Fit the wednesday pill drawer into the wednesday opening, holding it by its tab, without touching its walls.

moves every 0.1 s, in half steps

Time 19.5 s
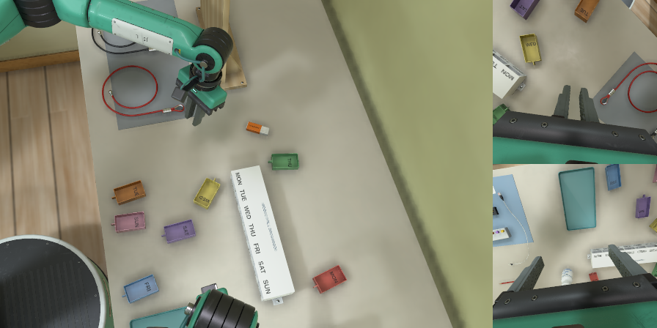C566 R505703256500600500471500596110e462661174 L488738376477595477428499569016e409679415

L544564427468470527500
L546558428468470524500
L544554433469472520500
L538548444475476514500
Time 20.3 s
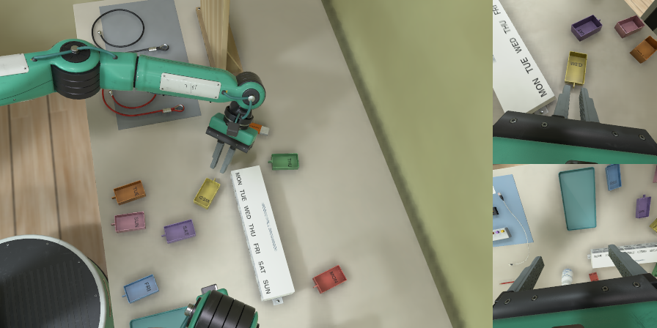C566 R505703256500600500471500596110e462661174 L503759355471576442410499544016e427698385

hold
hold
hold
hold
hold
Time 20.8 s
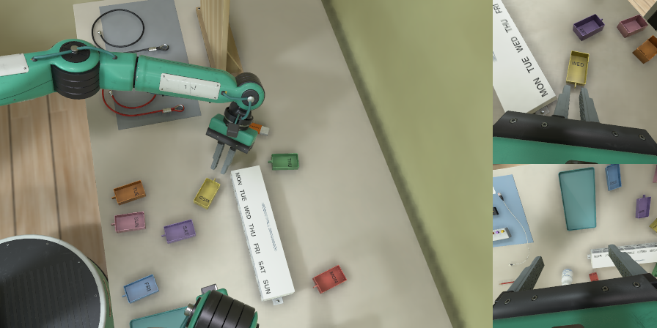C566 R505703256500600500471500596110e462661174 L503759355472576442410500544016e427698385

L493494501
hold
L493496501
hold
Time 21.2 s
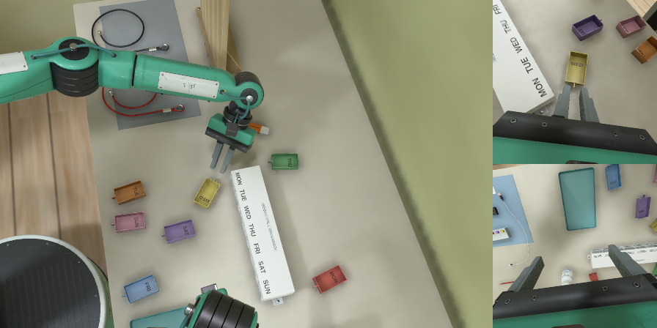C566 R505703256500600500471500596110e462661174 L503759356472576442410500544016e426698387

hold
L495512494
L493528490
L492530491
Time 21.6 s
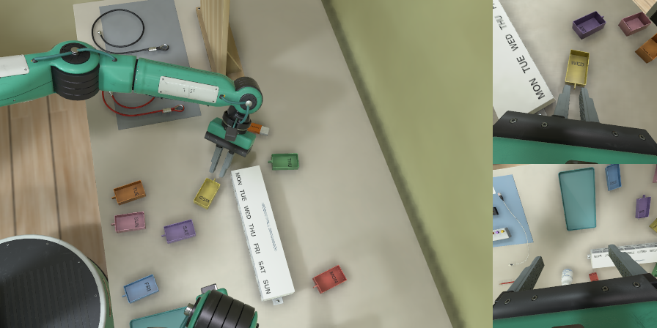C566 R505703256500600500471500596110e462661174 L502762354472576442410500544016e426700385

L492524494
L492518494
L493512495
L494506497
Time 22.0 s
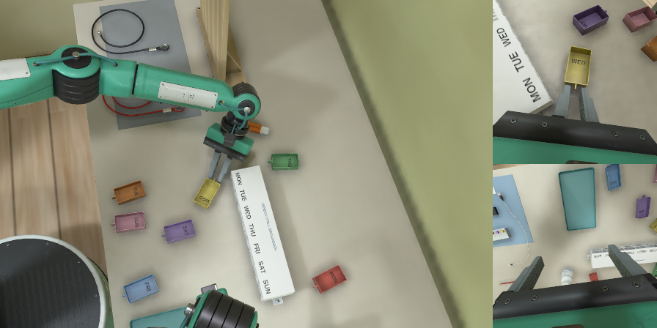C566 R505703256500600500471500596110e462661174 L502767353472576442410500544016e426702385

L494504497
hold
hold
L496496501500500500484
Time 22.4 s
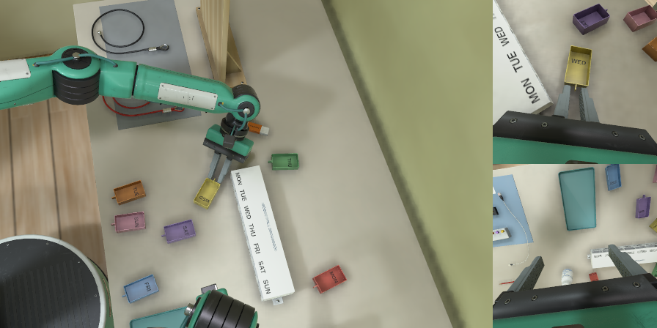C566 R505703256500600500471500596110e462661174 L501767353472576442410500544014e426703384

hold
hold
L497498500
hold
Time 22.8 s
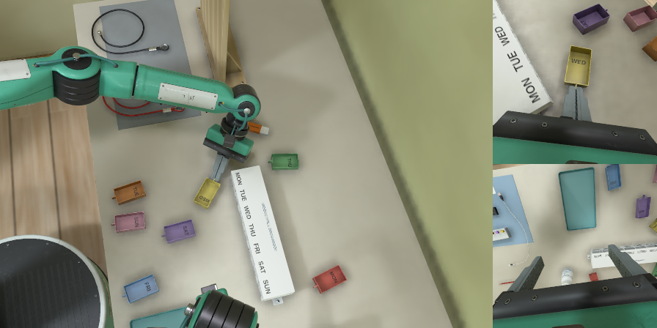C566 R505703256500600500471500596110e462661174 L502767353471576442410500544001e426703384

hold
hold
L494480497
L493464495500494500500
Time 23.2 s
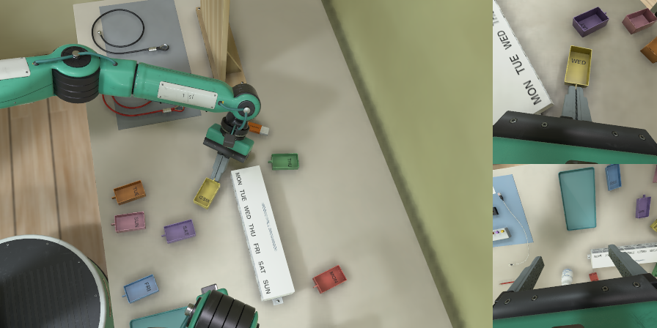C566 R505703256500600500471500596110e462661174 L502765352472576442410500543001e426702385

L491464490501472499500e469488567
L488470484500450500500
L485476481499436499500
L485484478499428499500
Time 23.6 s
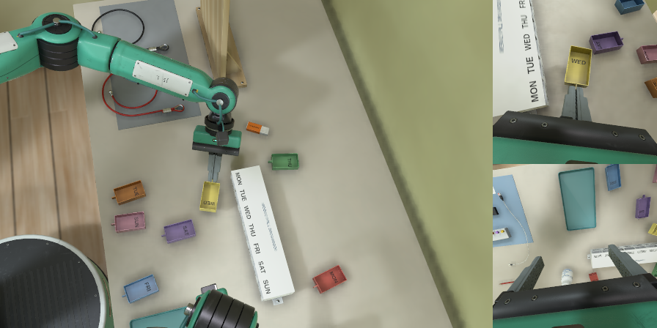C566 R505703256500600500471500596110e462661174 L500759348497577437400500505001e414700404

L486488472497424500500
L487490471497426500500
L487494471500430500500
L489494470500434500500
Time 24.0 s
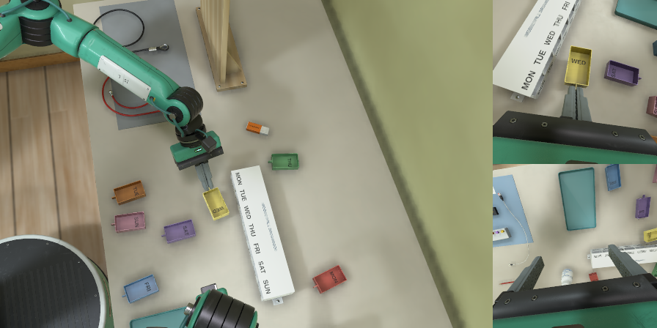C566 R505703256500600500471500596110e462661174 L497758342530577444412500453001e402698418

L487496468499438499500
R499498499 L489496470497444500500
L488498473499448501500e509494495
L490500471500446500500e512518486
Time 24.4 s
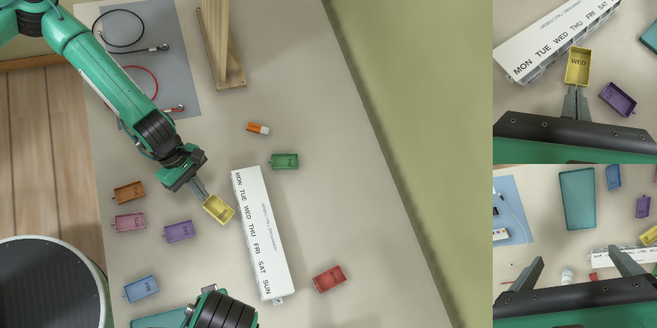C566 R505703256500600500471500596110e462661174 L495758336550577461439500421001e401692419

L491500470500440500500e518538475
L492500467500434500500
L494500467500430500500
L496502466499430499500
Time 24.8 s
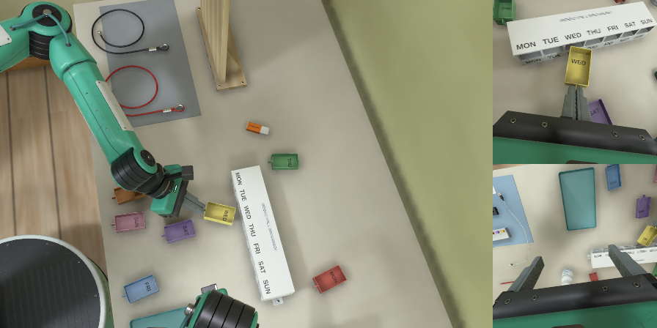C566 R505703256500600500471500596110e462661174 L494758328563577490484500401001e406702412

L497504467501434499500e550540427
L497506470501444499500
L500508476500460500500
L504510483500474500500
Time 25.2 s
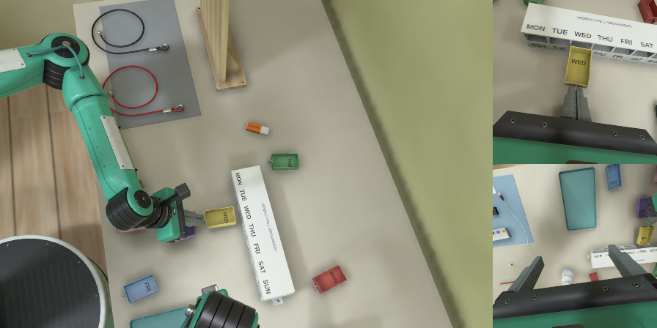C566 R505703256500600500471500596110e462661174 L494760322563577513521500402001e415709398

L507506493501488501500
L506502500
hold
hold
hold
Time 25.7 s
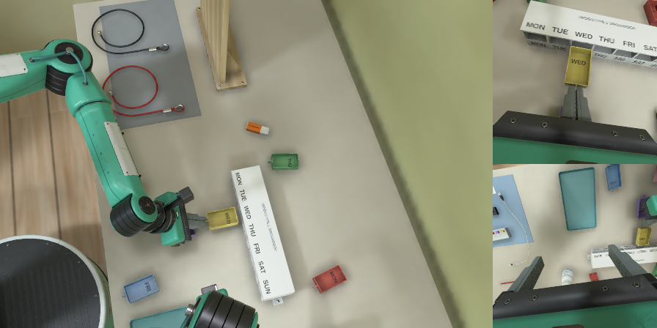C566 R505703256500600500471500596110e462661174 L495761321562577516524501403001e417710395

hold
L499498501
L500500503
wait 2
L497498500
hold
L500498500499500499500
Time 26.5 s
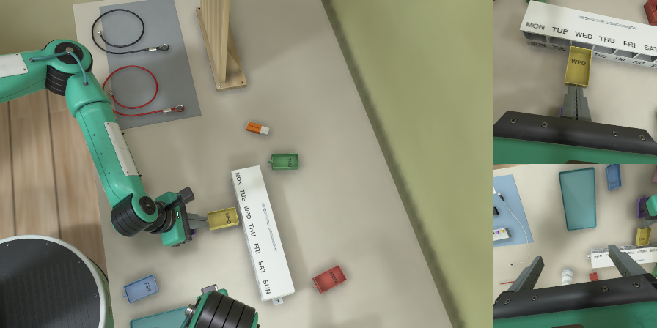C566 R505703256500600500471500596110e462661174 L496761322562577516524501403001e417710395

L506502500499500496500
L511504500499500496500
L510502502500500497500
L506498503
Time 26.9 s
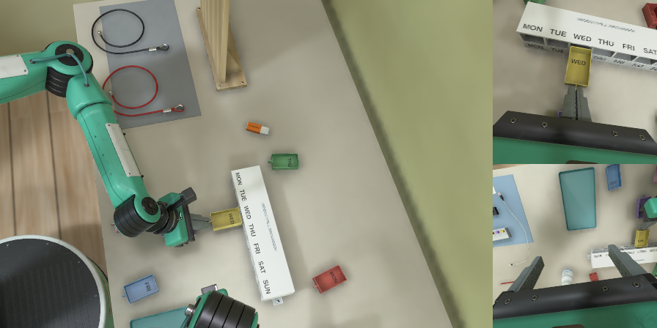C566 R505703256500600500471500596110e462661174 L498762322563576515524500403001e417711394

L504496502
L504496502
L503498503
L503498503
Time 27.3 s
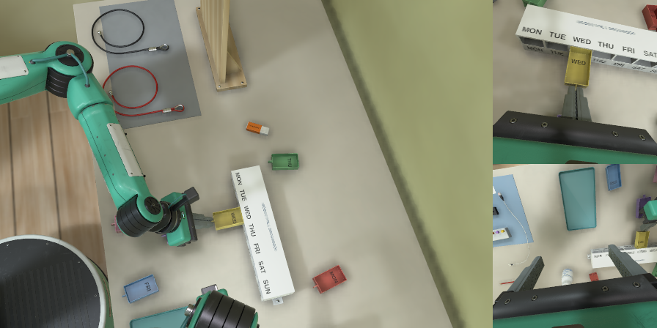C566 R505703256500600500471500596110e462661174 L499762322563576515524500403001e418711394

hold
hold
L506498503499500499500
L514498506
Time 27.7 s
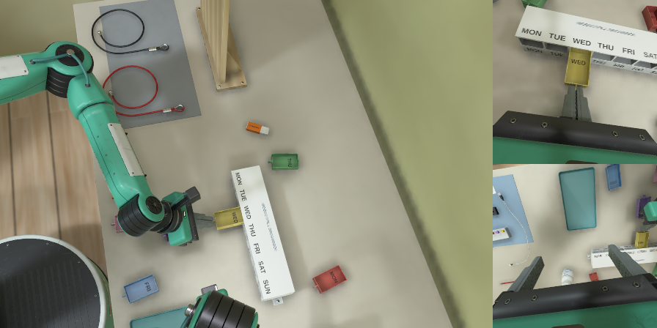C566 R505703256500600500471500596110e462661174 L500762322564576515524499403001e418711394

L525498510
L534498510
L536498510
L536498510
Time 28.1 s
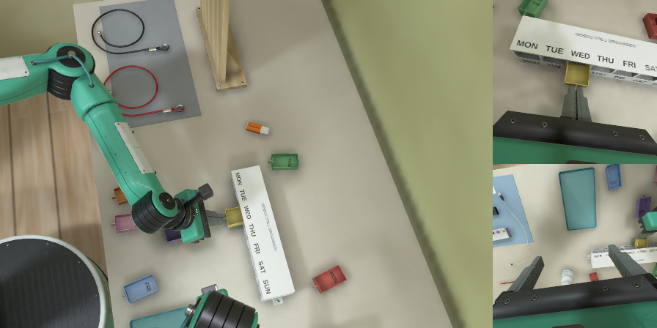C566 R505703256500600500471500596110e462661174 L507762324564576515524499403001e419710392

L534498510
L529498508e510490488
L521498505
L514498506
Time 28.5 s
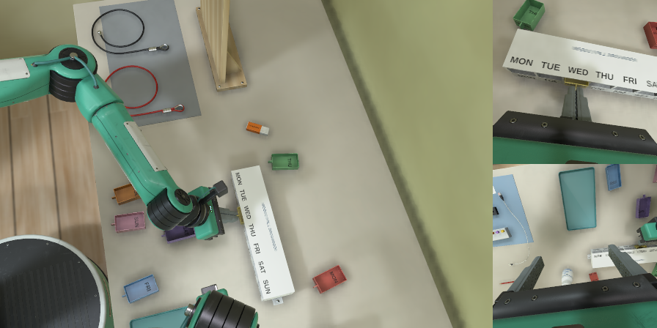C566 R505703256500600500471500596110e462661174 L514762326564575515524499403001e421708389

L507498505
L504498502
hold
hold
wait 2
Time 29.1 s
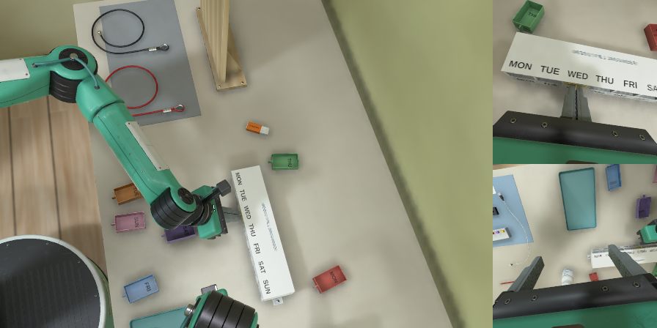C566 R505703256500600500471500596110e462661174 L516762326564576515524499403001e421708389

R497498503 L499498501500500500519
hold
hold
hold
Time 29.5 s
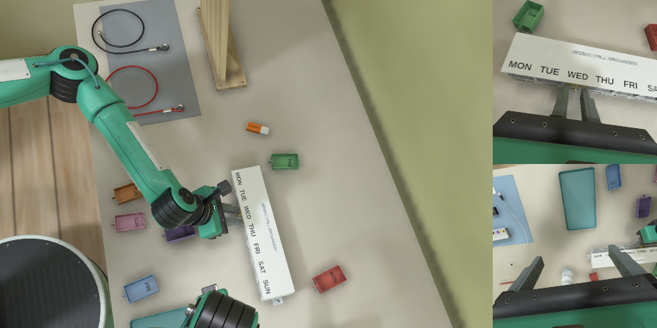C566 R505703256500600500471500596110e462661174 L516762326564576515524499403020e421708389

L494496500
L486492499
L476486495
L466470493
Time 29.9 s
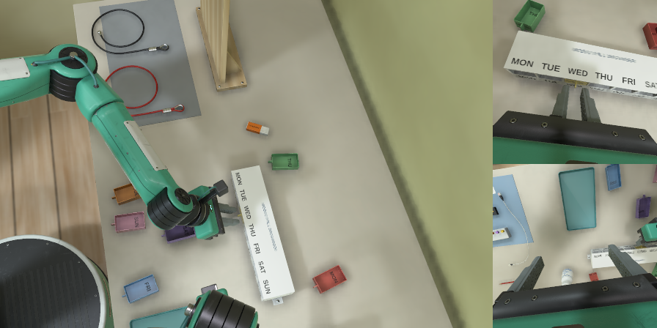C566 R505703256500600500471500596110e462661174 L513761325564576515524499403020e421708390

L458456492
L455444492
L459438491
L472446496
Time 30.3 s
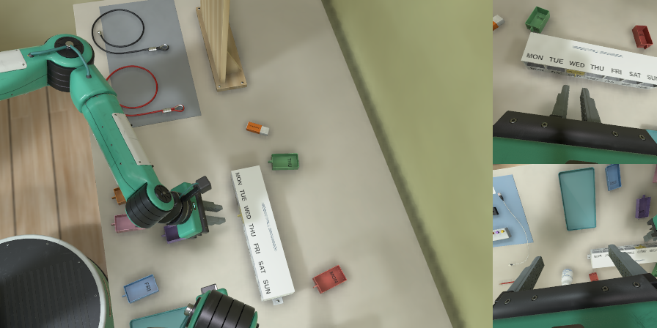C566 R505703256500600500471500596110e462661174 L504749323564575515524499403020e420704394

L482462498
L490482498
L496492501
hold
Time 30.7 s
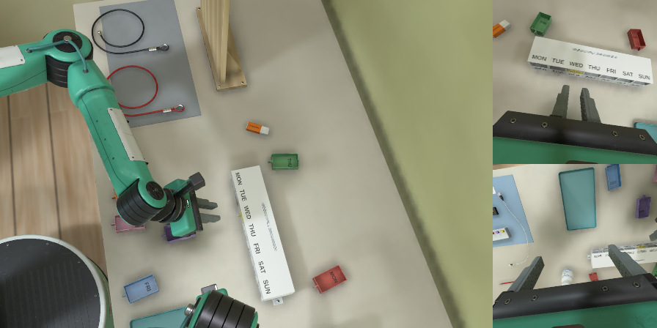C566 R505703256500600500471500596110e462661174 L502744323564576515524499403020e420702395

hold
hold
hold
hold
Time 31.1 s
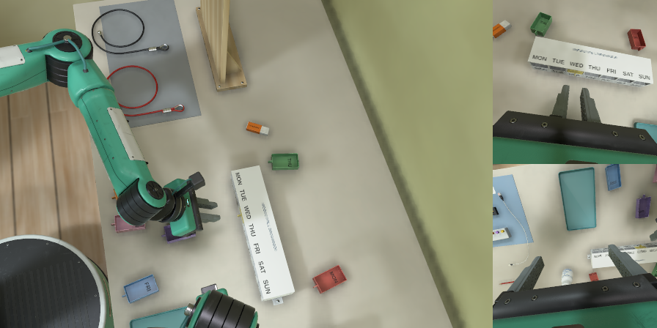C566 R505703256500600500471500596110e462661174 L502744323564576515524499403020e420702395

hold
hold
hold
hold
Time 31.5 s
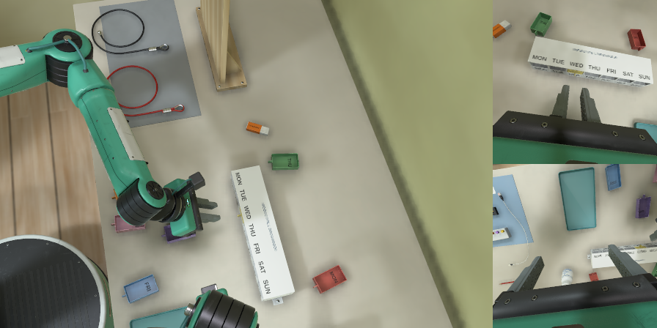C566 R505703256500600500471500596110e462661174 L502744323564576515524499403020e420702395

done
